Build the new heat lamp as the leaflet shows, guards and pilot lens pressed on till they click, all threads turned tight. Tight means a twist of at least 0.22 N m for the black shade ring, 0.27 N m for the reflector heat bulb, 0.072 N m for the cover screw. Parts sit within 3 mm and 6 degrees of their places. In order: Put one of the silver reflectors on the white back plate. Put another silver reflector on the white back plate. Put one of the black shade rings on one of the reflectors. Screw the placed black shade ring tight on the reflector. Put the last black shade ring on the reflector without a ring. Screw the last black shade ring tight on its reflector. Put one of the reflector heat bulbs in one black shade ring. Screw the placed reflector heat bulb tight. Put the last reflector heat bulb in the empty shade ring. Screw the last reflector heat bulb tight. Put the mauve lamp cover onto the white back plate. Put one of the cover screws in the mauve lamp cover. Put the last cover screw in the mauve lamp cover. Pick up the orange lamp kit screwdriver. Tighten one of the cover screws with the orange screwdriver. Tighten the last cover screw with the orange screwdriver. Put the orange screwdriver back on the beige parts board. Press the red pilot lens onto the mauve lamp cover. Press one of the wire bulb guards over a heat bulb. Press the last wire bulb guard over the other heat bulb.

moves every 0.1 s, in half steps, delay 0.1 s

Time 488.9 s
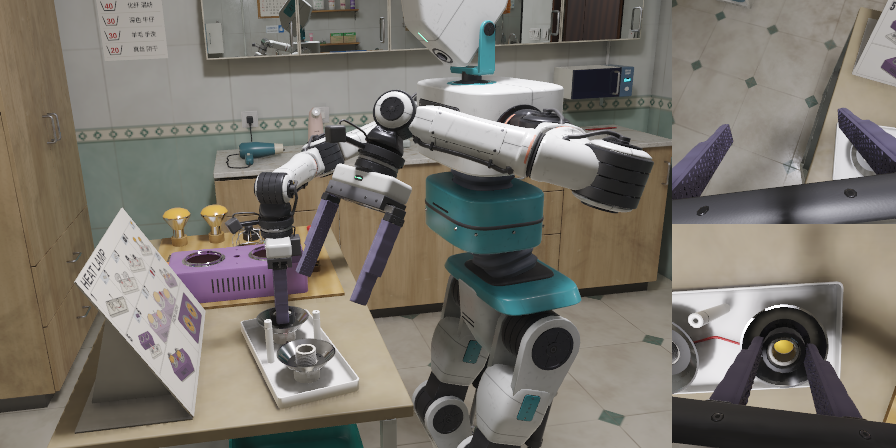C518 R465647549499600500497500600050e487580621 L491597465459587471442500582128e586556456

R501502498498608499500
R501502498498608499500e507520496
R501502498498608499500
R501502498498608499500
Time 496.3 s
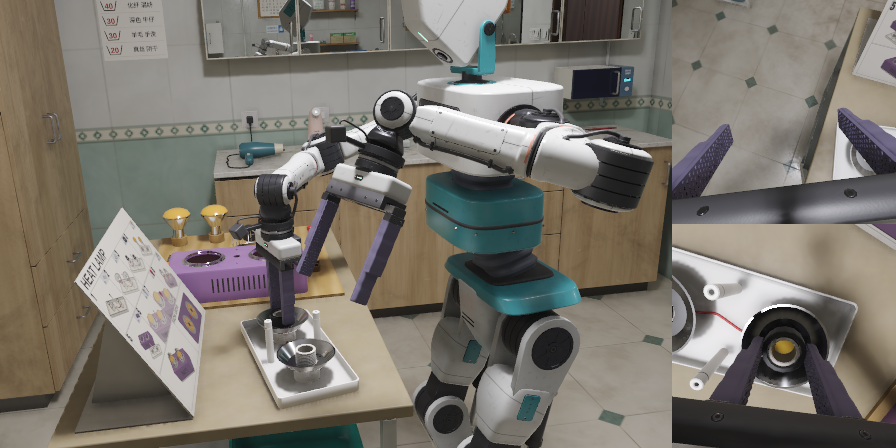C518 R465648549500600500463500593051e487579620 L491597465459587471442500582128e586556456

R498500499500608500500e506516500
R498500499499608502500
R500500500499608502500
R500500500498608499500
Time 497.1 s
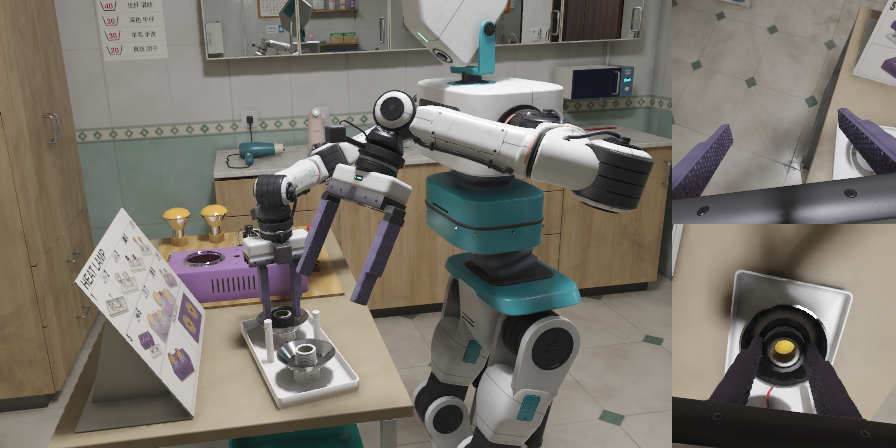C518 R465648549500600500598500519051e489585620 L491597465459587471442500582128e586556456

R500500500499546502500
R500500500499522502500
hold
hold
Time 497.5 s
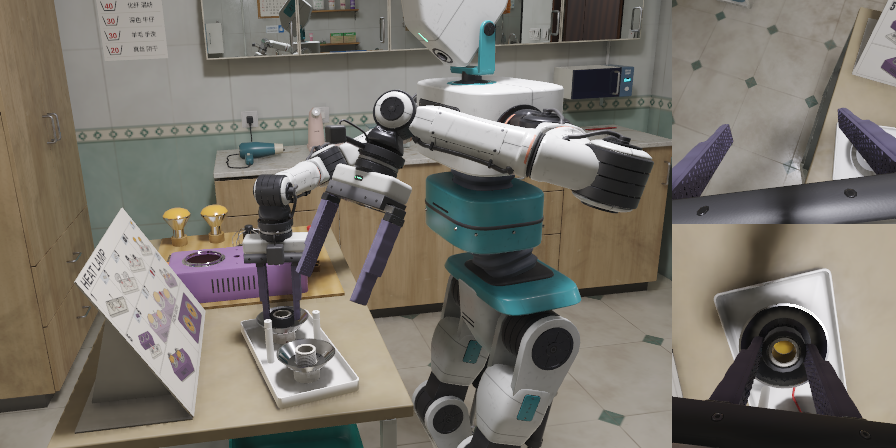C518 R465648549500600500600500497051e490585619 L491597465459587471442500582128e586556456

R500500500499500502512
hold
hold
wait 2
R500500500
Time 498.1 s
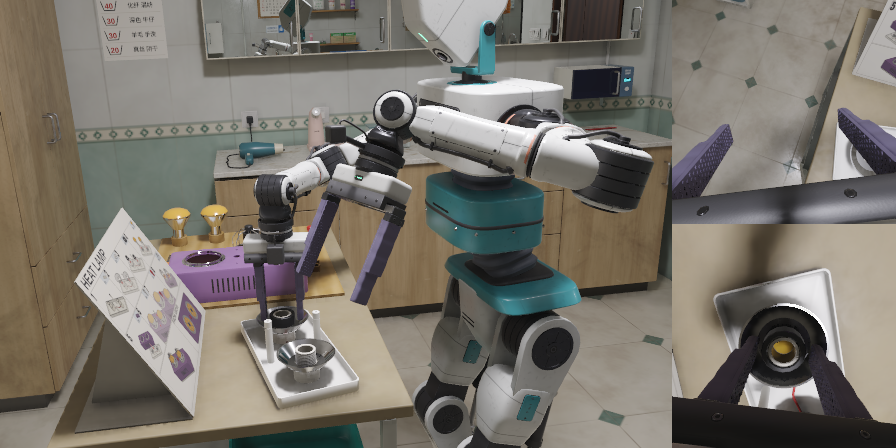C518 R465648549500600500600500497063e490585620 L491597465459587471442500582128e586556456

R500500500500492500500
R500500500500454500500
R500498500500414500500
R499498502502396501500
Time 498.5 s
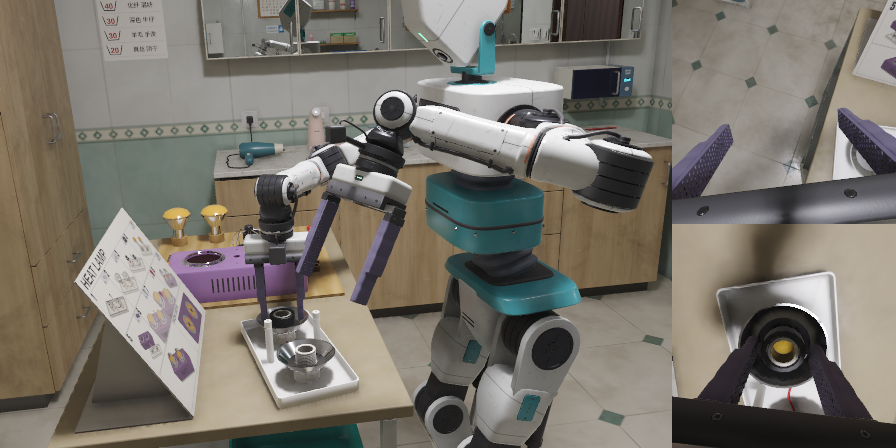C518 R465648549500600500598500522063e489584620 L491597465459587471442500582128e586556456

R500500500502392501500
R500502500500392500500
R498500499500392500500
R498500499500392500500
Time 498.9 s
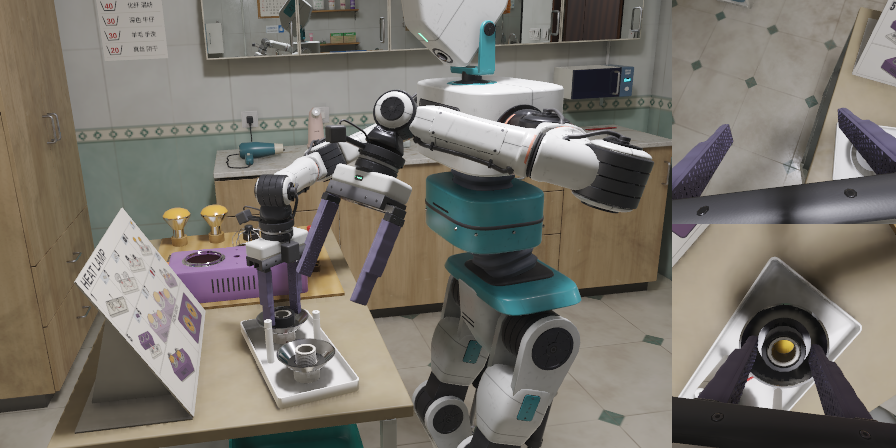C518 R465648549500600500559500581063e488582620 L491597465459587471442500582128e586556456

R500500500500392500500
R500498500500394500500e498496501
R500500500500394500500
R500500500500392500500
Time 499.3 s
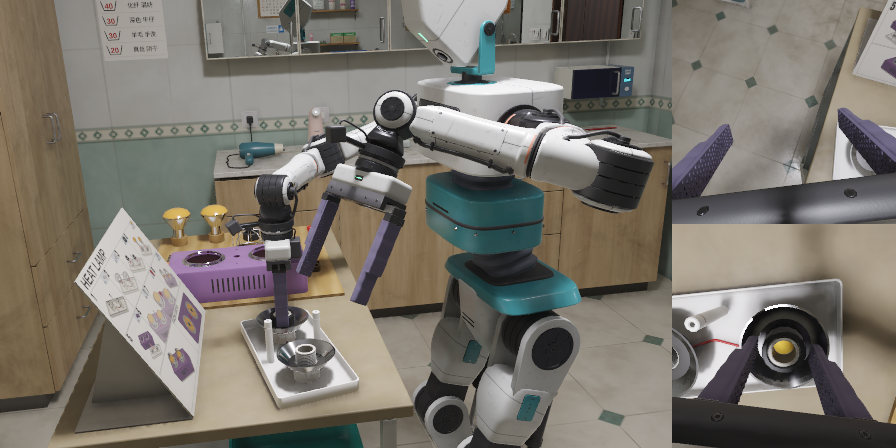C518 R465648549500600500470500596063e487580620 L491597465459587471442500582128e586557456

R500500500500392500500
R500500500500394500500
R500500500500394500500
R500500500500392500500
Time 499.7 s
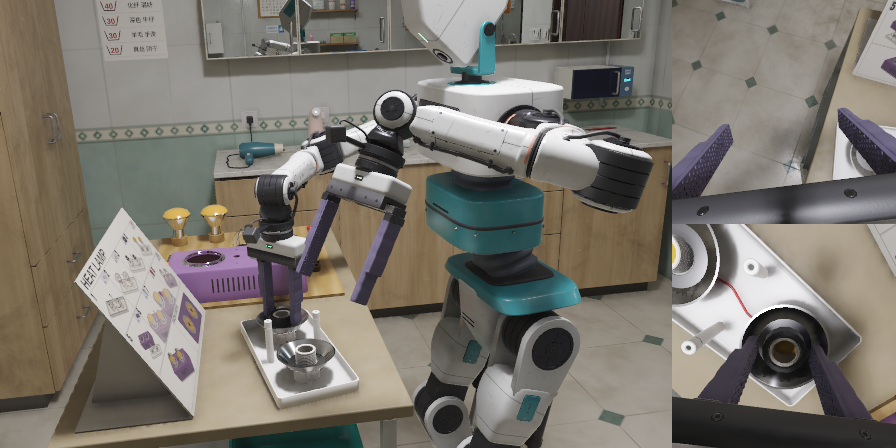C518 R465648549499600500415500552063e487578621 L491597465459587471442500582128e586557456

R500500500500392500500
R500500500500392500500
R500500500500392500500
R500500500502394501500
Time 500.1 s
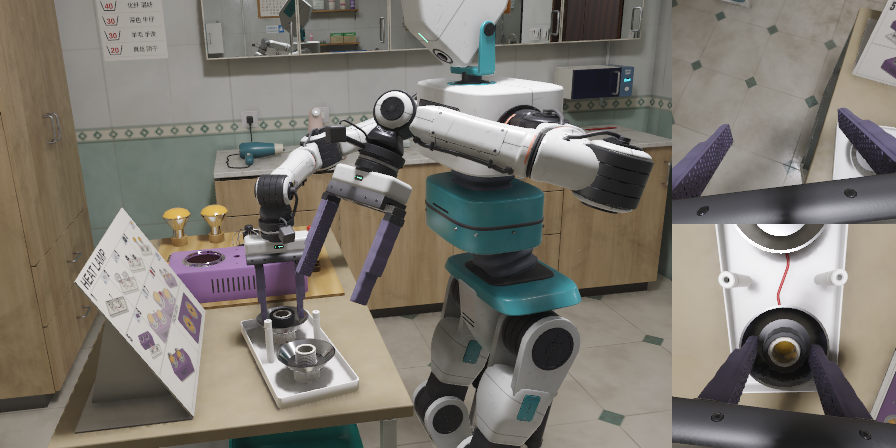C518 R465648549499600499407499462063e486575621 L491597465459587471442500582128e586557456

R500500500502394501500
R500498500500392500500
R500500500500392500500
R500500500500392500500
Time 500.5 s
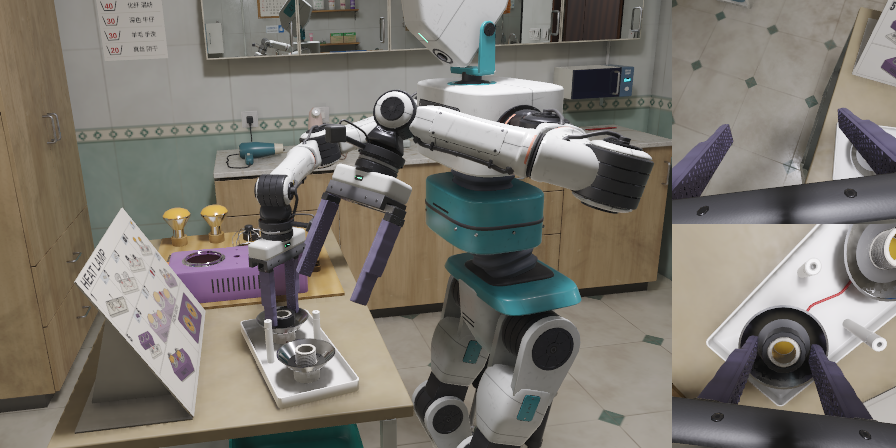C518 R465648549499600500465499406063e486574621 L491597465459587471442500582128e586557456

R500500500502394501500
R500500500502394501500
R501500498500398500500
R500500500500424500500
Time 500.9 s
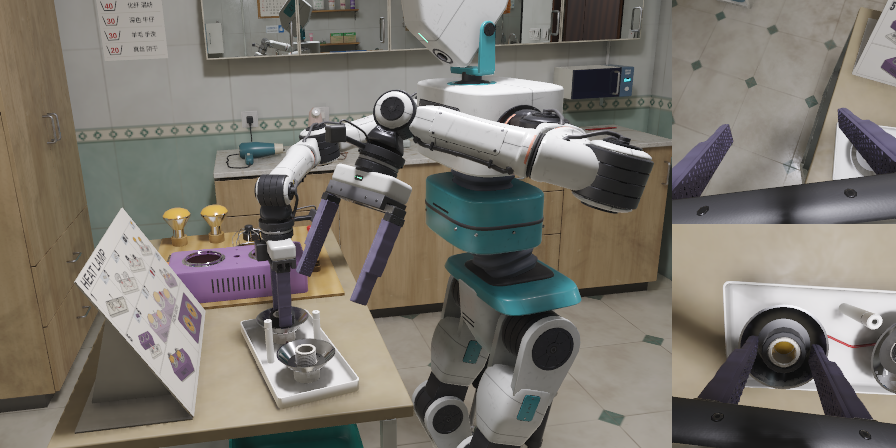C518 R465648549499600500544500410063e486572621 L491597465459587471442500582128e586557456

R499500502500454500500
R500500500500480500500
hold
hold
